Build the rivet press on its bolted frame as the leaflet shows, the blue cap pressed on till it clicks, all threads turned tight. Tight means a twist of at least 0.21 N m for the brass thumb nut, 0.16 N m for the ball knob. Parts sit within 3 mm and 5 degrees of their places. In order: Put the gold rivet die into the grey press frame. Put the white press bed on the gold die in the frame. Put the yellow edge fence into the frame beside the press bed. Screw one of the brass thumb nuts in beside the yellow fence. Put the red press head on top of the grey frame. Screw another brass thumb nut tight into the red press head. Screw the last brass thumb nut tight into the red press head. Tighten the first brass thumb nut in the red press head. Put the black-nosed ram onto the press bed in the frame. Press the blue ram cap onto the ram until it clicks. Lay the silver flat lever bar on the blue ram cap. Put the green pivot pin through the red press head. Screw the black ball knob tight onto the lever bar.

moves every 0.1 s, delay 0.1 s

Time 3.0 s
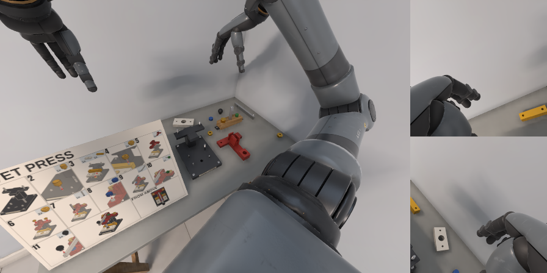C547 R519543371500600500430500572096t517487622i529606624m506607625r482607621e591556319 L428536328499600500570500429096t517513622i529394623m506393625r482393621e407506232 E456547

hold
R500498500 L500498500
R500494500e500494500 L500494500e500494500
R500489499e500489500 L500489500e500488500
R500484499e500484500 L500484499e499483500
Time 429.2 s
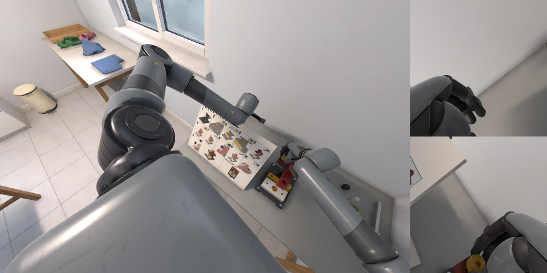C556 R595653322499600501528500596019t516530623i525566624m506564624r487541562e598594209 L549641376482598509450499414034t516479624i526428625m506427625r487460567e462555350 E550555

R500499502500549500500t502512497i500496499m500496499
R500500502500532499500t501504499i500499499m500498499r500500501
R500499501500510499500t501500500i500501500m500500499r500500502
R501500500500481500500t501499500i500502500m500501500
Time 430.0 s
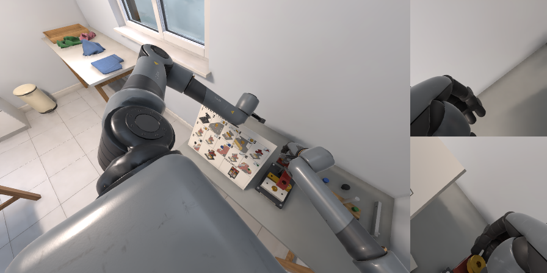C556 R595653323499600500525500597025t516526623i526569624m506568624r487541562e596596210 L549641376482598510449499414034t516479624i526428625m506427625r487460567e462555350 E550555

R501499500t502517496i499492498m500492498r500500501
Rt503530490i499487496m500487495r500500497
R500499500500504501500t504536485i499483494m500485493
R499500501500521501500t504531487i499485495m500487494r500500497
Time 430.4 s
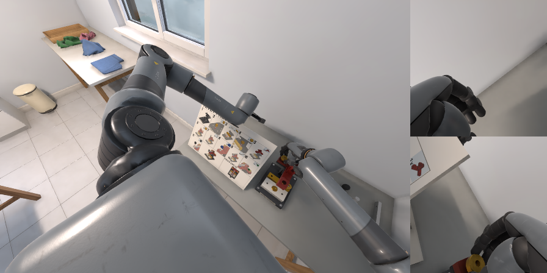C556 R595653322500600501508499600019t516530623i525567624m506564623r487540564e600591209 L549641376482598509450499414034t516479624i526428625m506427625r487460567e463555350 E550555

R499500502500540500500t505527490i499486496m500489496r500500497e479524506
R499500502500550500500t505524492i499488497m500491497
R499500503500549499500t504517495i499492498m500494498
R499500502500532499500t501506498i500497499m500498499r500500501
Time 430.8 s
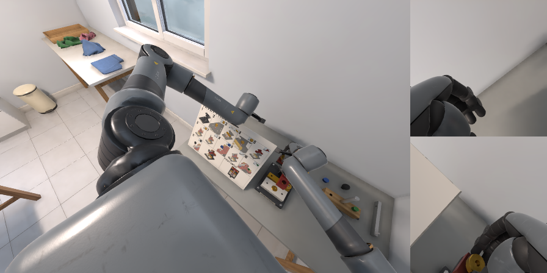C556 R595653323498600501561500579019t515530623i525566624m506564624r487540561e593599212 L549641376482598510450499414034t516479624i526428625m506427625r487460567e462555350 E550555

R500500502500510499500t500500499i500501500m500500499
R501500501500482500500i500502500m500500499e513492491
R501500500500459500500t501500500i500503500m500502500
R501499499500449500500t501500500i500503500m500502500
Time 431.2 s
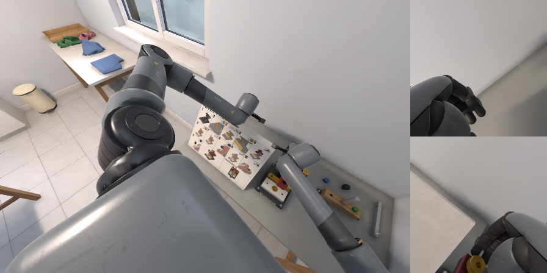C556 R595653322499600500559500581023t515527623i525567624m506565623r487540562e590601213 L549641375482598509450499414034t516479624i526428625m506427625r487460567e463555350 E550555

R501499499500451500500t502500500i500499500m500502501r500500505e529468492
R501499501501470501500m500502501
R501499501501490501500i500497500
Rt501500500i500497500
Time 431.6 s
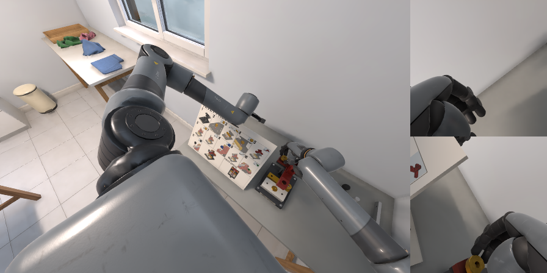C556 R595653322499600501508499600026t516526623i525567624m506568624r487540566e600591209 L549641375482598509450499414034t516479624i526428625m506427625r487460567e462555350 E550555

R500500499500504500500t501513497i500496499m500494498r500500499
R500500500499522500500t503527492i499490497m500488496r500500497
R499500500499540500500t504537485i499484495m500483493
R499500501500550499500t505534485i499484494m500487494r500500497
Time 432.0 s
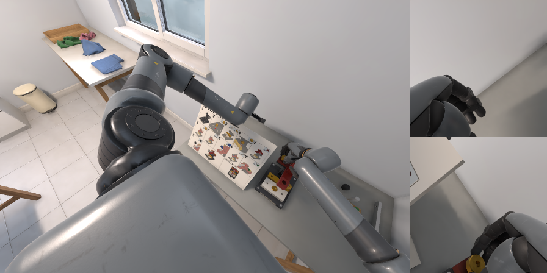C556 R595653322499600500529500596019t516529623i525566624m506564623r487540565e599593209 L549641376482598510450499414034t516479624i526428625m506427625r487460567e462555350 E550555

R500500502501548499500t504525491i499487496m500489496
R500500502501532499500t502508498i500496499m500496499r500500501
R501500501500509499500t501499500i500501500m500501500
R501500501500481500500t501498500i500502500m500501500e514491491
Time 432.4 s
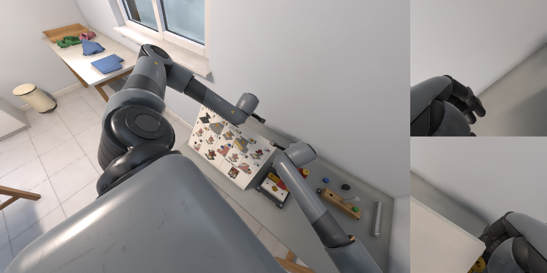C556 R595653323499600501574500567020t514529623i525565624m506565624r487540563e588603215 L549641375482598509450499414034t516479624i526428625m506427625r487460567e463555350 E550555

R501500500500459500500t501498500i500503500m500502500
R501500499500450500500m500502500
R501500499500451500500t501500500i500500501m500502501r500500502e529468492
R501498500501469500500i500498501
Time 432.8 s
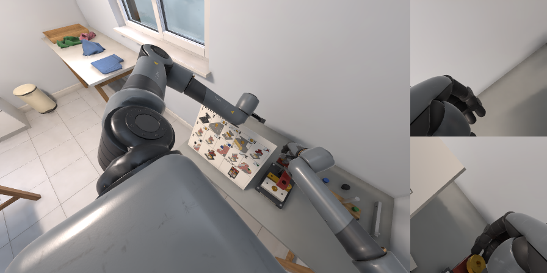C556 R595653323500600500517500599025t516526623i525568624m506567624r487540565e599593209 L549641376482598510449499414034t516479624i526428625m506427625r487460567e462555350 E550555

Rm500501501r500500502
Rt501506499i500498499m500498499
R500500500499504501500t503521494i499492497m500490496r500500498
R500500500499522501500t504533488i499486495m500485494r500500497
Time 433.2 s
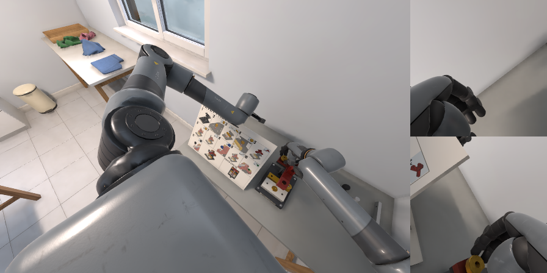C556 R595653322500600501508499600024t516527623i525567624m506567624r487540566e601590209 L549641375482598509450499414034t516479624i526428625m506427625r487460567e462555350 E550555

R499500501500540500500t505533486i499484494m500486494
R498500502500549499500t505532487i499483495m500488496r500500497
R499499502500549499500t504523492i499488497m500492497
R499499502501532499500t502508498i500496499m500497499r500500501
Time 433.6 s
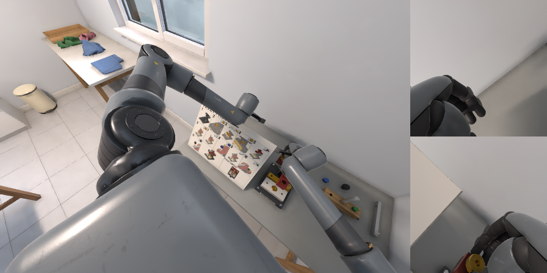C556 R595653323499600500561501579018t515530623i525566624m506563623r487540563e593599212 L549641376482598510450499414034t516479624i526428625m506427625r487460567e462555350 E550555

R500500502501509499500t501499500i500501500m500500499
R500500501500481500500t501499500i500502500m500501500e513492491
R500500500500459500500t501499500i500503500m500502500
R500500500500449500500m500502500
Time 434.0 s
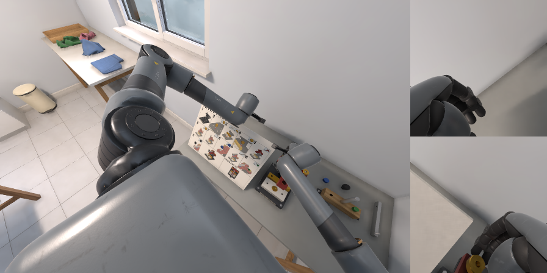C556 R595653322499600500559500581023t515527623i525568624m506564623r487540564e590601213 L549641376482598509450499414034t516479624i526428625m506427625r487460567e463555350 E550555

R500499500500451500500t502500501i500499501m500503502r500500503e529468492
R501498501501470500500i500497501
Ri500496500m500502501r500500502
R500500499500498501500t501508498i500498499m500498499
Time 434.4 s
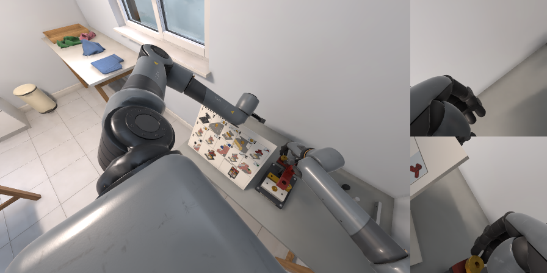C556 R595653322500600501508499600026t516526624i525567625m506568625r487540567e600591209 L549641375482598509450499414034t516479624i526428625m506427625r487460567e462555350 E550555

Rt502519495i500494498m500492497r500500497
Rt503526491i499490497m500488496
Ri499489497m500491497r500500497
R500499501500504500500t503522493i499488496m500492497r500500497
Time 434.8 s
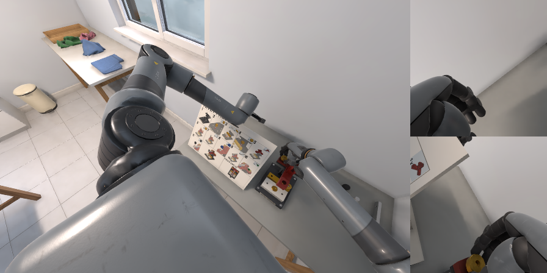C556 R595653322499600501507499600019t516530623i525567624m506564623r487540564e601590209 L549641376482598510450499414034t516479624i526428625m506427625r487460567e462555350 E550555

R499500502500522500500t503520494r500500497
R499500502500541500500t503518495i499489497m500493498r500500497
R499499501500550500500t503517495i499492498m500495499r500500497
R499500502500548499500t503512497i500494499m500497499e471521521
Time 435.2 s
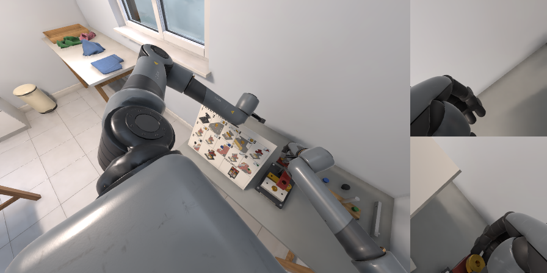C556 R595653322498600501545500589019t515529623i525566624m506564623r487540561e596596210 L549641376482598510450499414034t516479624i526428625m506427625r487460567e462555350 E550555

R499500502500532499500t501504499i500498499m500499499r500500501
R500499501500510499500t500499500i500501500m500500499
R500500501500481500500m500501500
R500500500500459500500t500499500i500502500m500501500e526483481
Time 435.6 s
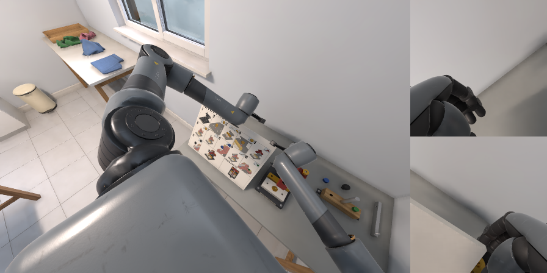C556 R595653322499600500571500570023t515527624i525567624m506565623r487540561e588602215 L549641375482598509450499414034t516479624i526428625m506427625r487460567e463555350 E550555

R501500499500450500500t501499500i500503500m500502500
R502500499500452500500t502501500i500499501m500502501r500500505
R501499500501469501500t502507499i500498500m500499500
Rt502519495i499492498m500493498r500500502
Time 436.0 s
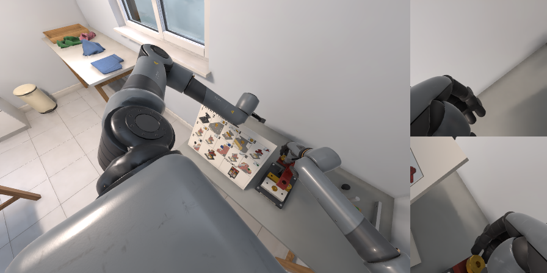C556 R595653323500600500511500599025t516526624i525568625m506567624r487540564e599593210 L549641376482598510449499414034t516479624i526428625m506427625r487460567e462555350 E550555

Rt503530489i499487496m500487495r500500497
R500499500500504500500t504530489i499487496r500500497
R499499501500522500500t504527490r500500497
R499499502500541500500t504524492i499488497m500490497r500500497
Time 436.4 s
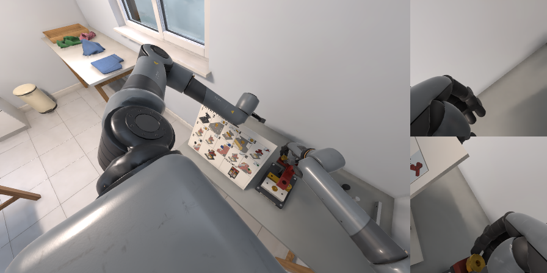C556 R595653322499600501513500599019t516530623i525566624m506564623r487540563e600591209 L549641376482598509450499414034t516479624i526428625m506427625r487460567e462555350 E550555

R499499502500550500500t504521493i499490497m500492497e472526514
R499499502500549499500t503515495i499494498m500495498
R499500502500532499500t501505499i500498499m500498499r500500501
R500499501500509499500t500500499i500501500m500501500r500500502
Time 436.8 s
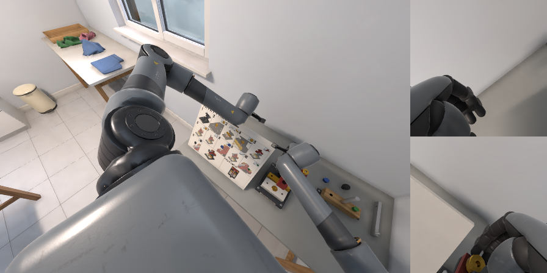C556 R595653323499600500572500570020t515529623i525566624m506565624r487540560e590601214 L549641376482598510450499414034t516479624i526428625m506427625r487460567e463555350 E550555

R500499501500481500500t500499500i500502500m500501500
R500500500500459500500t501499500i500502500m500502500e526482481
R501500499500450500500t501499500i500503500m500502500
R502499498500452500500t502500501i500499501m500501501r500500505
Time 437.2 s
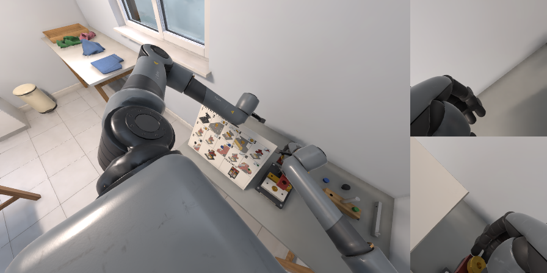C556 R595653323500600500542500591025t516526623i525568624m506567624r487540562e593599211 L549641375482598509449499414034t516479624i526428625m506427625r487460567e462555350 E550555

R502499499501470501500t501501500i500497501m500501501
R501499500501489501500
Rt501508498i500498499m500497499r500500501
R500500500500504500500t502518495i500494498m500492497r500500498
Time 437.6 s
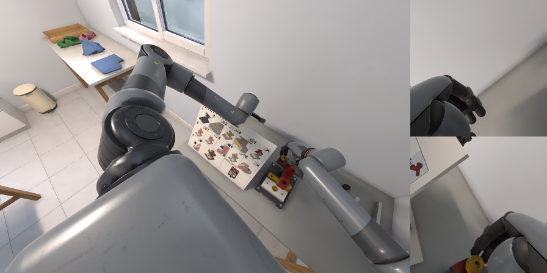C556 R595653322499600501507499600025t517526624i525567625m506568625r487540567e600591209 L549641375482598509450499414034t516479624i526428625m506427625r487460567e462555350 E550555

R499500500500522500500t502518495r500500497
R499500501500541500500t501515496
R499500502500550500500t502516495i499493498m500495498r500500497e472525514
R499499502500548500500t502513496i500494498
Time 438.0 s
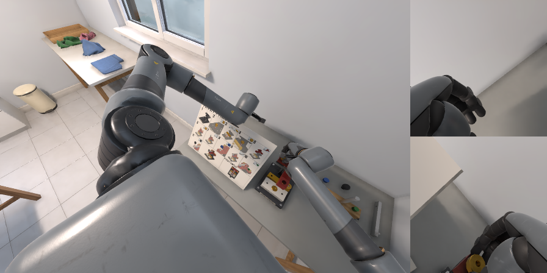C556 R595653323499600501546500589020t516529623i525566624m506564623r487540564e595597210 L549641376482598510450499414034t516479624i526428625m506427625r487460567e462555350 E550555

R500499502500531499500t501505499i500498500m500499500r500500501
R500499501500509499500t501500500i500501500m500501500
R500499500500482500500t501499500i500502500
R501500500500460500500t501499500i500503500m500502500e525483482
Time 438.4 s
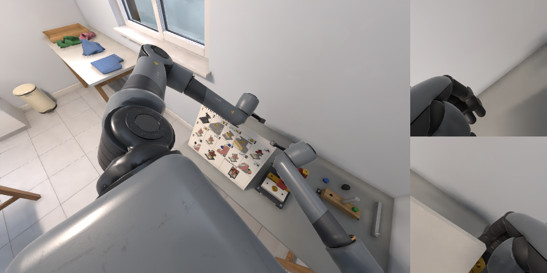C556 R595653322499600501571500571022t515528623i525567624m506566624r487540564e588602215 L549642375482598509450499414034t516479624i526428625m506427625r487460567e463555350 E550555

R501500499500450500500t501498500i500503500m500502500
R501500499500451500500t501500500i500498500m500501501r500500502
R501499500501469500500t501506499m500498500
Rt502520494i499491498m500491497r500500499
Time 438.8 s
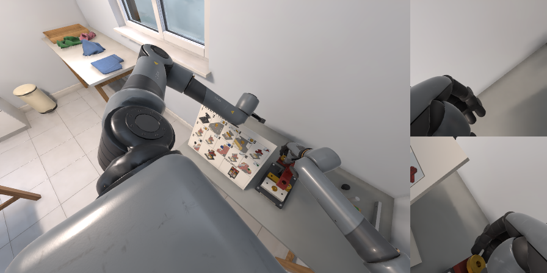C556 R595653322500600500511500599025t517526623i525568624m506567624r487540565e599593209 L549641376482598510449499414034t516479624i526428625m506427625r487460567e462555350 E550555

R500500500500499501500t504533488i499486496m500485494r500500497
R500499500500504501500t504534486i499484495m500486494
R499499501500522500500t504531487r500500497
R499500502500541500500t503528489i499485495m500489495r500500497
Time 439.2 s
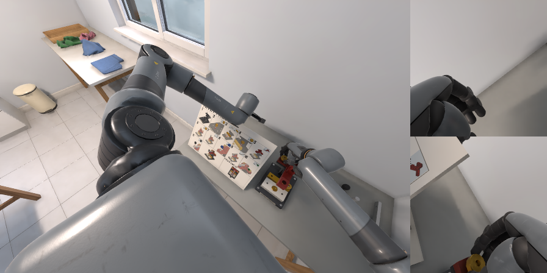C556 R595653322499600501513500599018t517530623i525566624m506564623r487540563e600591209 L549641376482598510450499414034t516479624i526428625m506427625r487460567e462555350 E550555

R499499502500550500500t503522493i499489497m500492497e472526514
R500499502500549499500t503516495i499493498m500494498
R500500502500531499500t501506498i500498499m500498499r500500501
R500499501500509499500t501500500i500501500m500500499
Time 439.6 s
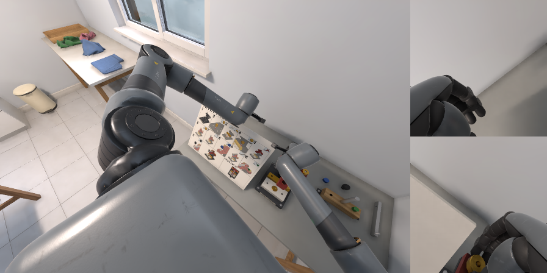C556 R595653323499600501572500570019t515529623i525566624m506564624r487540560e590601214 L549641376482598509450499414034t516479624i526428625m506427625r487460567e463555350 E550555

R501500500500482500500t501500500i500502500m500501500
R501500500500459500500t501499500i500502500m500501500e526482482
R501500499500449500500t501499499i500503500m500502500
R501499499500451500500t501501500i500499501m500502501r500500505
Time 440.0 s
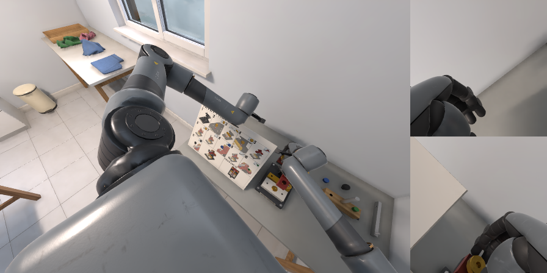C556 R595653323500600500542500591024t516526623i525568624m506566624r487540562e593599211 L549641376482598509449499414034t516479624i526428625m506427625r487460567e462555350 E550555

R501499500501470501500t501506499i500499500m500499500
Rt502520495i499491498m500492498r500500502
Rt504533488i499486495m500485494r500500497
R500499500500504500500t504535485i499484495m500485494r500500497
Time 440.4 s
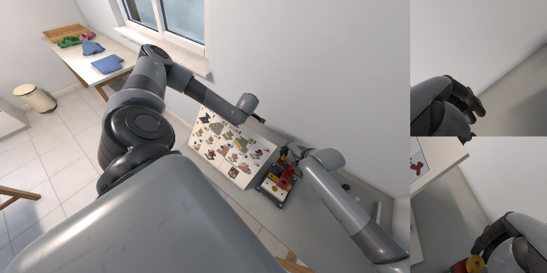C556 R595653322499600501507499600019t516530623i525567624m506564623r487540565e601591209 L549641376482598509450499414034t516479624i526428625m506427625r487460567e462555350 E550555

R499500501500522500500t505532487r500500497
R499500502500540500500t505529489i499485496m500488496r500500497e479524506
R499500502500549500500t505525490i499487496m500491496
R499500502500549499500t504518495i499492498m500494498
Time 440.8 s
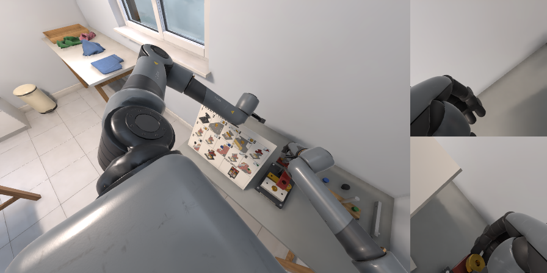C556 R595653322499600500545500589018t515530623i525566624m506563623r487540561e596596210 L549641376482598510450499414034t516479624i526428625m506427625r487460567e462555350 E550555

R499500502500532499500t501507498i500497499m500498499r500500501
R500500502500509499500t500500499i500501500m500500499r500500502
R501500501500481500500t500500499i500502500m500501500
R501500500500459500500t501500500i500503500m500502500e526482482
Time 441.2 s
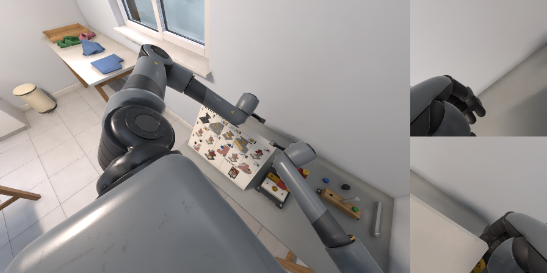C556 R595653322499600500571500570022t515527623i525567624m506565623r487540562e588602215 L549641375482598509450499414034t516479624i526428625m506427625r487460567e463555350 E550555

R500500500500450500500t501500500i500503500m500502500
R501499500500451500500t502499501i500498501m500502501r500500505
R501499500501470501500
R501499500501490501500i500496500m500502501
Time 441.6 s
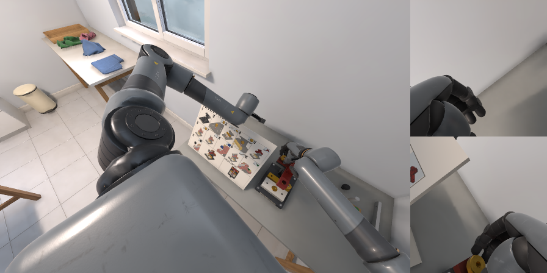C556 R595653323500600501511499599026t516526624i525568625m506567624r487540565e599593210 L549641376482598510449499414034t516479624i526428625m506427625r487460567e462555350 E550555

Rt501508498i500498499m500498499r500500501
Rt502520494i499493497m500492497r500500497
Rt503530489i499488496m500486495
Ri499487496r500500497
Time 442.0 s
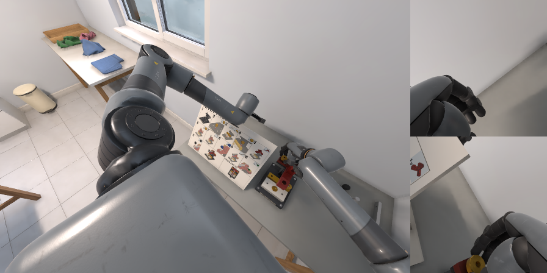C556 R595653322499600501508499600021t517529623i525566624m506565623r487540565e600591209 L549641376482598509450499414034t516479624i526428625m506427625r487460567e462555350 E550555

R500499501500503500500t504528490i499486496r500500497
R500499501500521500500t504527491r500500497
R499500501499541500500t504525491i499487496m500491496r500500497e479524506
R499500501500550500500t503522493i499490497m500493497r500500497
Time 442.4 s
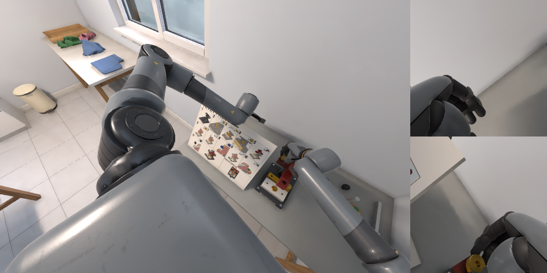C556 R595653322499600501528500596019t516529623i525566624m506564623r487540562e598594209 L549641376482598509450499414034t516479624i526428625m506427625r487460567e462555350 E550555

R499500502500549499500t502515496i499493498m500495498
R499499502500532499500t501505499i500498500m500498500r500500501
R500500501500509499500t501500500i500501500m500501500
R500500501500481500500t501499500i500502500
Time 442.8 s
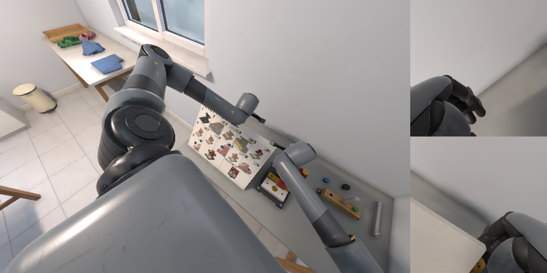C556 R595653323499600501574500567021t515528623i525566624m506565624r487540560e588602215 L549641375482598509450499414034t516479624i526428625m506427625r487460567e463555350 E550555

R501500500500459500500t501499500i500503500m500501500e526482482
R501500499500450500500t501499500i500503500m500502500
R501500499500452500500t501501500i500498500m500502501r500500505
R501499500501470501500t501507499m500499500e518477497
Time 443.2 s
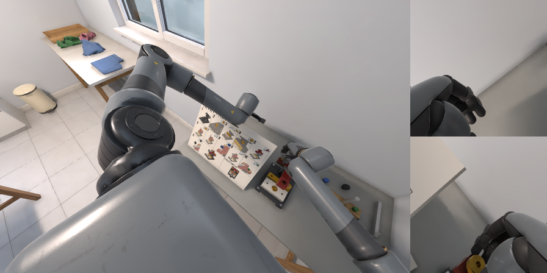C556 R595653323500600500525500597026t516526624i526569624m506567624r487540561e596596210 L549641376482598510449499414034t516479624i526428625m506427625r487460567e462555350 E550555

Rt502519495i499491498m500492498r500501502
Rt503531489i499487496m500486495r500500498
R500499500500504500500t504531488i499486496m500487495r500500497
R500500501500521500500t504528490i499487496m500489496r500500497
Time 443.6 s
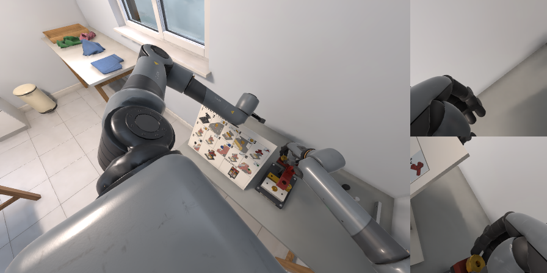C556 R595653322499600501510499600019t516530623i525566624m506564624r487540563e601591209 L549641376482598510450499414034t516479624i526428625m506427625r487460567e462555350 E550555

R499500501500540500500t503524492i499488497m500490497r500500497
R499499502500550500500t503520493i499491497m500492497r500500497
R499500502500549499500t502514496i500494499m500495498
R499500501500532499500t501505499i500498499m500498499r500500501
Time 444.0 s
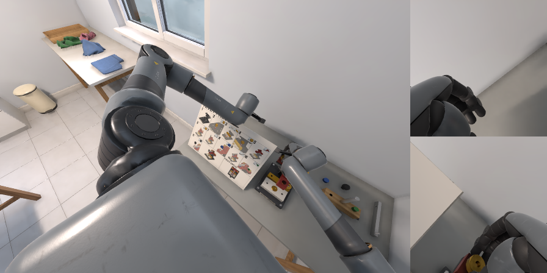C556 R595653323498600501561500579019t516529623i525566624m506564624r487540560e592599211 L549641376482598510450499414034t516479624i526428625m506427625r487460567e462555350 E550555

R500500501500509499500t501500500i500501500m500500499r500500502
R500500501500481500500t501499500i500501500m500501500e514491491
R500500500500459500500t501499500i500502500m500502500
R501500499500449500500t500499500i500503500m500502500
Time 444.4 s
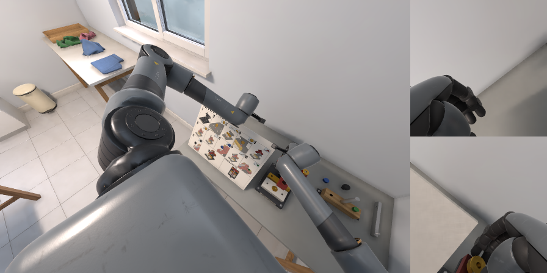C556 R595653323499600501559500581023t516527624i525567624m506566624r487540562e590601213 L549641375482598509449499414034t516479624i526428625m506427625r487460567e463555350 E550555

R502500499500451500500t500502500i500498501m500501501r500500505e530468492
R502499500501470500500t501507499i500498500m500498500
R501499500t502518495i499492498m500493498r500500501
Rt503528490i499489496m500488495r500500497
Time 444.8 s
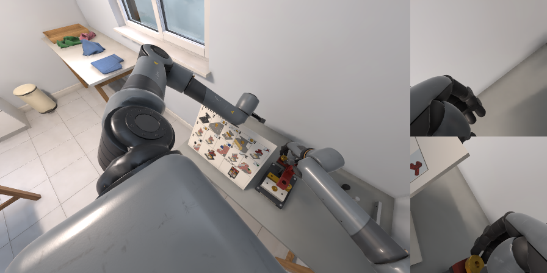C556 R595653322500600501508499600023t517527624i525566625m506566624r487540566e600590209 L549641375482598509450499414034t516479624i526428625m506427625r487460567e462555350 E550555

R499499500500504501500t502525492i499490497m500491497r500500497
R499499501499521501500t502521493r500500497
R499499502499540500500t502519494m500493497r500500497
R499499502500550499500t503517495i499492498m500494498
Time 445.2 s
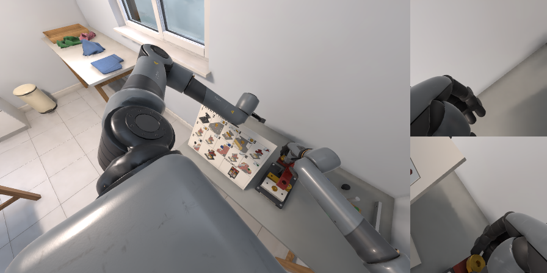C556 R595653322499600500537501593019t515529623i525566624m506564624r487540562e596596210 L549641376482598509450499414034t516479624i526428625m506427625r487460567e462555350 E550555

R499499501501549499500t502512497i500495499m500496499
R500499501501531499500t501504499i500498500m500498500r500500501
R500499501500509499500t500499500i500501500m500500499r500500502
R500500501500481500500t501499500m500501500e513491492
